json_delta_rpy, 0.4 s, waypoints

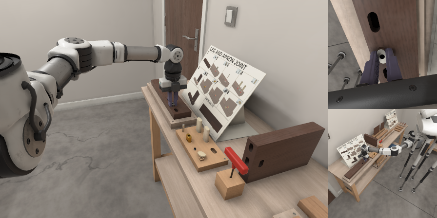R 821 232 69, 0 0 -100, 91 -42 0, 14. Base. Camera 274 -323 507, 57 64 -52, 74 -67 -2

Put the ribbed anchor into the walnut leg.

{"arm": {"position": {"x": 0.4, "y": 0.0, "z": -1.4}, "rotation": {"roll": -0.3, "pitch": 0.6, "yaw": 0.0}, "grip": 0.31}}
